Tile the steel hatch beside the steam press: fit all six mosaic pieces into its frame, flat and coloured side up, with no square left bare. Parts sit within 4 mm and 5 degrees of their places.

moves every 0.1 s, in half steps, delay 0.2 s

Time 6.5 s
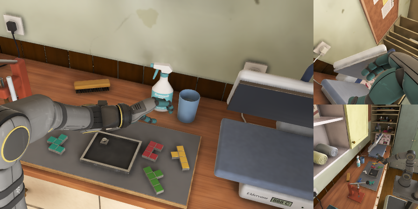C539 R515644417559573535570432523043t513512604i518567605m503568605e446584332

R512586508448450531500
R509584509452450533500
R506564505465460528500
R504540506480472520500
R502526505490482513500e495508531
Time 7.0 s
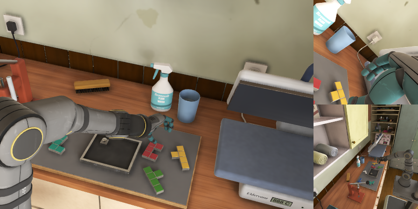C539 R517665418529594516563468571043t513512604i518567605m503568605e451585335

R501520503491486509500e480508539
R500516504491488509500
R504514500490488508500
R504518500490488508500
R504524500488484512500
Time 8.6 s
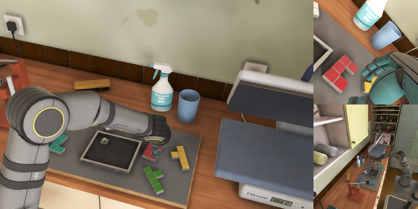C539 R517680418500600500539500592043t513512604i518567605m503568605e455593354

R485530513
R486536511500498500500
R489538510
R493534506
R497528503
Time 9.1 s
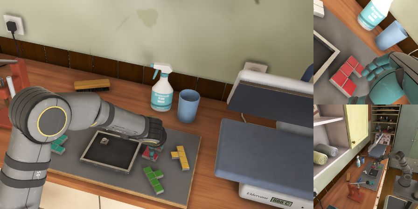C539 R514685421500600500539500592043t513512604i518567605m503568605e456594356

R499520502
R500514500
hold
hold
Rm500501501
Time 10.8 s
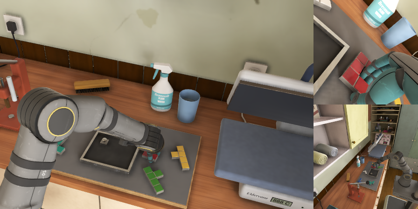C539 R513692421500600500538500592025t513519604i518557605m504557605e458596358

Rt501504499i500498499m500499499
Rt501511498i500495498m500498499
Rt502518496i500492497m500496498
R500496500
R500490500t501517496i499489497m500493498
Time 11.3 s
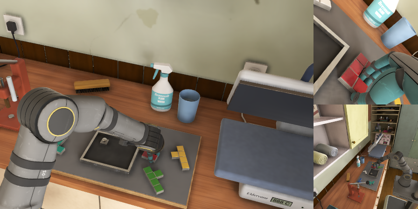C539 R513692421500600500538500592020t513521604i518553605m503554605e458596358

R500482500500498500500
R497474503500492500500
R492468503500482500500t501516495
R485464504498468499500
R480462506498454499500
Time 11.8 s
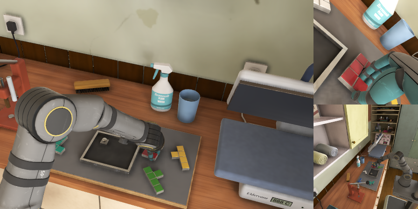C539 R513689422500600500537500593019t513522605i518553606m503553606e457595357

R472468509499440502500
R466476511499430502500
R465488510499426502500
R465494510499424502500
R465498510498424504500
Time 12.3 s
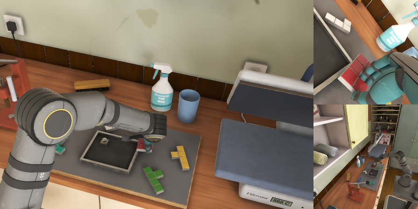C539 R506681423500600499493501600019t513522604i518553606m503553606e459595356

R465500510498424504500
R465500510498426504500
R462500511499426502500
R464500512498426504500
R465500510498426504500
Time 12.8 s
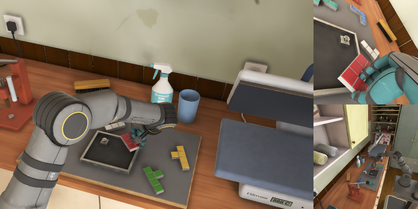C539 R499681426499600498442502582019t513522604i518553606m503553606e464600360

R467502509498432504500
R471504506499440502500
R478508505499454502500
R485512504499470502500
R492514503499484502500
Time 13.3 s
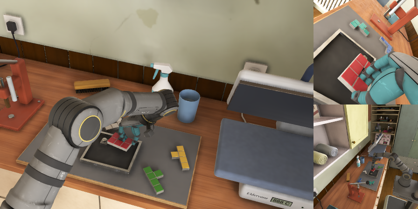C539 R491681428499600496408501538019t513522604i518553606m503553606e468608367

R497512501
R500508500
hold
hold
hold
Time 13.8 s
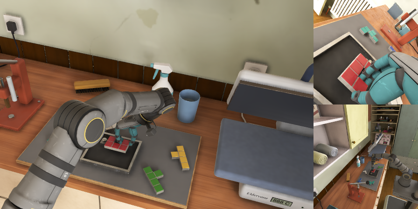C539 R489684428499600496403500524019t513522604i518553606m503553606e469612370

R500500500502498501500t500516495i500489496
R500504500503494503500
R499506502502494505500
R499508502
R500510500
R500512500e495506506
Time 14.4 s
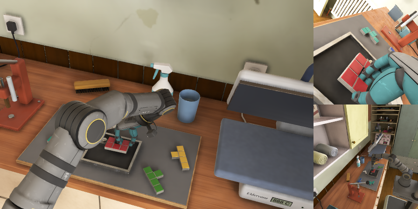C539 R489685429497600497402498522019t512521604i518552605m503553606e470613370

R500510500
R500510500
R500510500
R501512498
R500508500
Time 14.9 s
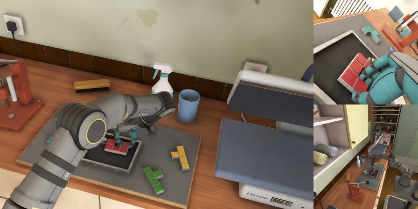C539 R489687429497600497402497522019t512521604i518552605m503553606e470614372

hold
R500500500
hold
hold
R501500498500504500500
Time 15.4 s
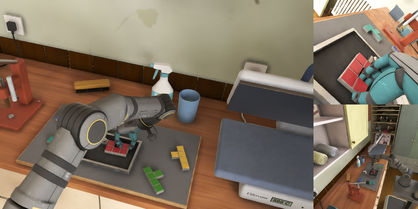C539 R489689429497600497402497522019t512521604i518552605m503553606e470615372

R501498498500508500500
R501498498500508500500
R500498500500508500500t503517495m501493497
hold
hold
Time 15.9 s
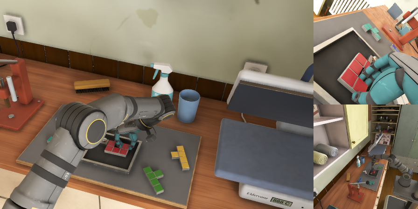C539 R489689429497600497403498525019t512521604i518552605m503553606e469614371

hold
R501500498t501508498i499495498m500497498
Rt499500500i500499500m499500500
Rt500499500i500501500m500501500
R500498500t500499500i500502500m500502500
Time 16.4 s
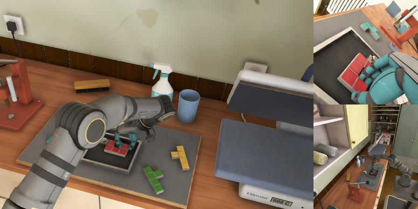C539 R488689428497600497404498527020t513521604i518553605m504553605e469613371

R500492500t500498500i500502500m500502500
R503484499500498500500t500498500i500503500m500503500
R511474490500492500500t500493500i500509500m500509500
R523468478500482500500t500496500i500508500m500508500
R541468459503468499500t500498500
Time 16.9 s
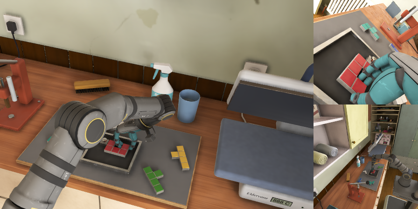C539 R489687428497600497404498526026t512518604i518557606m504557606e469613370

R558474441503454499500
R576480425504440500500
R585488414503432499500
R585498415503434497500
R574506424501440498500
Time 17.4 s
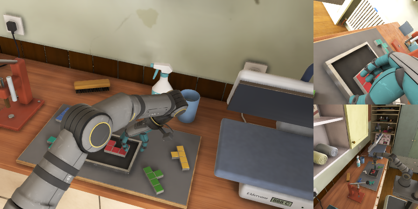C539 R499682418498600498400498499036t512515604i518564606m504564606e474614369

R557514442501454498500
R540520461501468498500e522510490
R521516479501482498500
hold
hold
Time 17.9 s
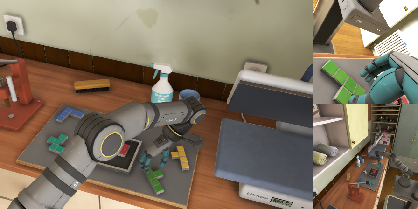C539 R514684402500600500410500457036t512515604i518564606m504564606e481618366

hold
R499502502t500498500i499502500m500502500
R500506500t500492500i499508500m500508500
R500514500t500488500i500512500m500512500e509504495
R500520500e511506494
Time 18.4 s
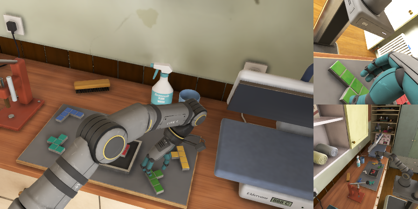C539 R515685401500600500411500455041t512512604i518566606m504567606e481618366

R500524500
R500526500
R500522500
R500516500
R500508500
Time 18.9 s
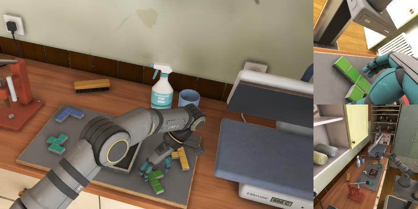C539 R515690401500600500411500455061t512503604i518576606m504576606e483619366

hold
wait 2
Rt500505500i500496500m500495500
hold
Rt500505500i500496500m500495500
Rt500505500i500496500m500495500
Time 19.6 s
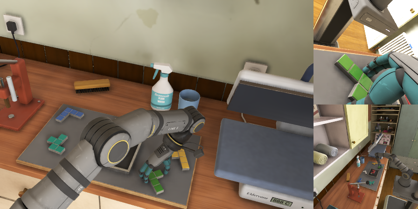C539 R515691401500600500411500455057t512504604i518574606m504574606e483620366

Rt500505500i500496500m500495500
Rt500505500i500496500m500495500
Rt500499500i500496500m500500499
Rt500501500i500499500m500499500
Rt500507499i500497499m500497499
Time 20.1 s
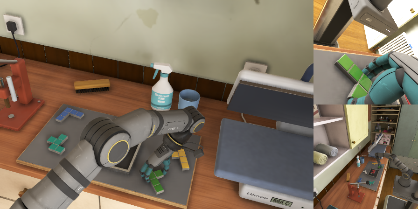C539 R515691401500600500411500455046t513509605i518569606m504568606e483620366

Rt501515498i500493499m500495499
R500498500t501518498i499490499m500494499
R500496500
R500490500t501517498i499489499m500492499
R500482500500502500500
R497474501500508500500
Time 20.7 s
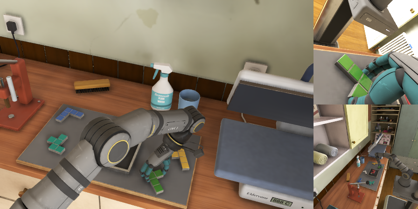C539 R515691401500600500411500455044t513511604i517568605m504568605e483620366

R497468503500518500500
R491464505500536500500
R489464506500550500500
R485470509500564500500
R482476510500574500500
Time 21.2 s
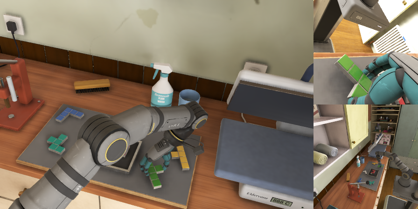C539 R514685402500600500405500469044t513511605i517567605m503567606e482617364

R482486511501578503500
R482492511501580503500
R482498510502580501500
R482498510500580500500
R482498510500580500500
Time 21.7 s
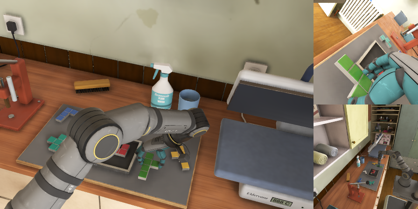C539 R510681405500600500406500534044t513511605i517567605m503567606e478604356

R482498511500580500500
R482500511502578501500t500518497
R480498511502578501500
R482498510502578501500
R482498510500580500500
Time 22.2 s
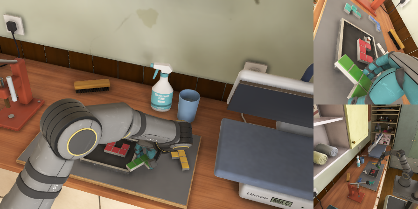C539 R506681407500600501439500580044t513511604i517567605m503567606e470596349

R482500511500580500500
R482498511500578500500
R482498511500578500500
R482498510500578500500
R482500510500572500500
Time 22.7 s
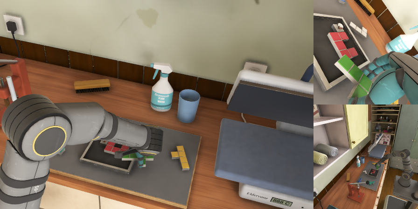C539 R501681409500600501499499600044t512511604i517567605m503567606e459588342

R485500509500566500500
R487500509500560500500
R489498510502554501500
R489498510502550501500
R490500508502548501500
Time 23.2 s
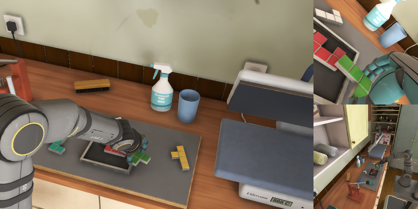C539 R498681411500600500550500586044t512511604i517567605m503567606e451586338

R487500509500558500500
R486498511500570500500
R484492517503578499500
R482494516503580499500
R481496513503580499500
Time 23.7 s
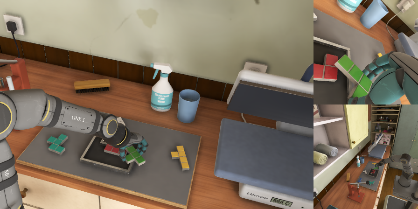C539 R495681413499600500584500555044t512511604i517567605m503567606e434589347

R482500511500580500500
R482502511500574500500
R485506509500566500500
R490508507500550500500
R494510504501534503500
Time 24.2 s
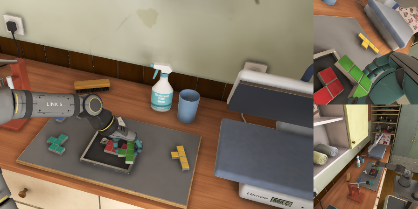C539 R490681416501600502600499496044t512511604i517567605m503567606e412605361

R498512504501518503500
R500514500
R502510501500502500500
hold
hold
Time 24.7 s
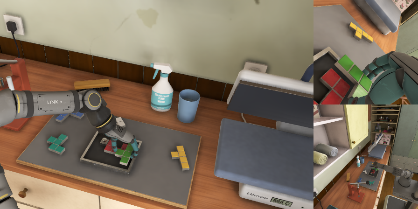C539 R489684417500600502597500475044t512511604i517567605m503567606e410613367

hold
hold
hold
R503498499
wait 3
R503500499
R503502499
R503506499499498502500
R503508499
R503510499
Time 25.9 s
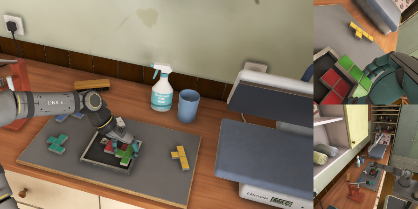C539 R489684417500600502597500475044t512511604i517567605m503567606e411613367

R503512499
R502512501
R502512501
R500510500
hold
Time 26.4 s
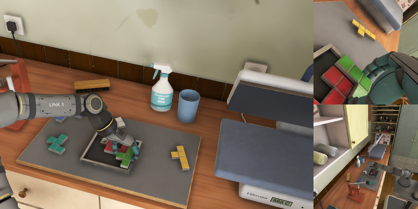C539 R489687417499600501597501476044t512511604i517567605m503567606e411613368

hold
Rt500514498i501492499m500494498
Rt500505500i500497500m500498500
Rt500499500i500501500m500501500
Rt500499500
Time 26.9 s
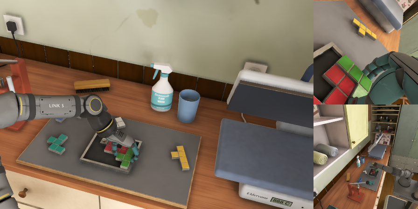C539 R489688417500600501597501476044t512510604i518567605m503567605e411614368

R502494501t500499500i500502500m500502500
R501486503t500499500i500503500m500503500
R498474514500492500500t500496500i500505500m500506500
R492468532500484500500t500494500i500506500m500507500
R483472561500468500500i500505500
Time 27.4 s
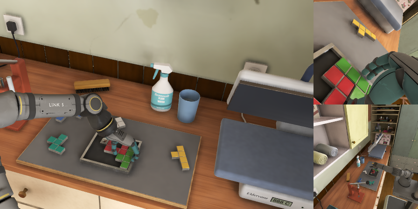C539 R489686417500600501597501476050t512508605i518570606m503570605e411614368

R474480587500456500500
R465488611498442499500t501499500
R461492625498434499500
R462498623500434500500
R467506610500442500500
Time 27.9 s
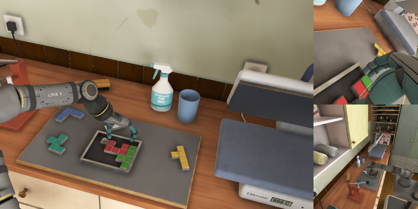C539 R484681435500600500600500508061t512502605i518576606m503576605e413612368

R475514583502456501500
R482520558502468501500
R493516530
hold
hold
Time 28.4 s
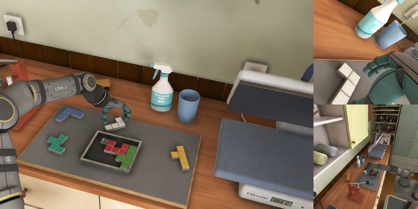C539 R477684455500600500590500544061t513502605i518576606m503576605e421615374

hold
R500502500500500500500t500497500i500503500m500503500
R500506500t500491500i500509500m500509500
R500514500t500489499i500511499m500512500e492512503
R503520499i500508499
R503524499t500496499
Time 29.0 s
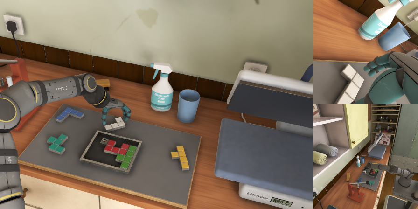C539 R477685456500600500589500545074t513496605i518583606m503582606e421615375

R503526499
R501522498
R500516500
R500508500
hold
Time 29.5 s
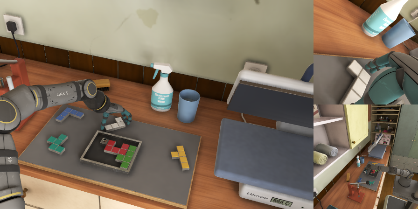C539 R477691456500600500589500545080t513490604i518587605m503589605e420619376

R503500499
R503500499500498500500
hold
hold
Rt500502501i500498501m500497500
Rt500504501i500495500m500495500
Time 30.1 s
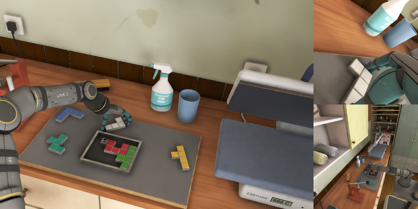C539 R477691456500600500589500546080t513490604i518587605m503589605e420619376

Rt500505501
Ri500496500m500495500
Rt500503500i500495500m500495500
Rt500503500i500495500m500495500
Rt500498500i500501500m500495500
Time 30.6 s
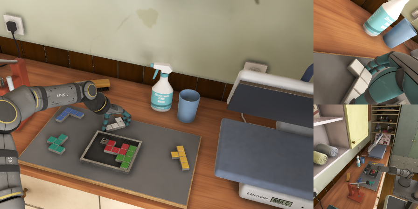C539 R477691456500600500589500546074t513495604i518581605m503582605e420619376

Ri500501500m500495500
Rt500505501i500495501m500499500
Rt500514503i500490501m500499500
R502496501t500520503i500487501m500497500
R502494501t500517502i500489500m500495500
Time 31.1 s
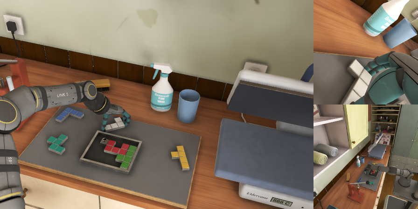C539 R477691456500600500589500546072t513494605i518579606m503579605e420619376

R503488499
R501482498i499488500
R502474496500492500500
R505468494500482500500
R509466489500468500500
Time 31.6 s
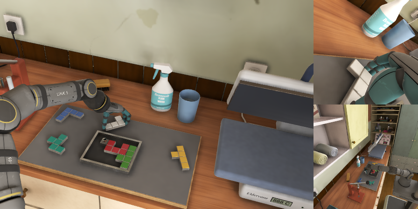C539 R477689456500600500589500546069t512496605i518578605m503579605e420618376

R511466485500454500500
R514472480499440502500
R515478476499432502500
R517486477499428502500
R515492476500426500500
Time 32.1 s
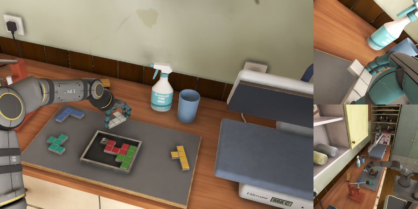C539 R479682453500600499569501573069t512496605i517578605m503579605e427606370

R517494477500424500500
R517496477500424500500
R517496477499424502500
R514498478499424502500
R514498478501424503500
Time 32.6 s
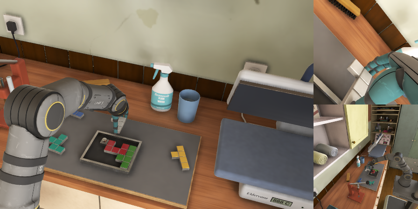C539 R482681447501600499517501599069t512496605i517578605m503579605e452596360

R514500478500424504500e557522500
R517500477498424504500e551528508
R515502476499424502500e546532514
R517502477499426502500
R515500476499426502500
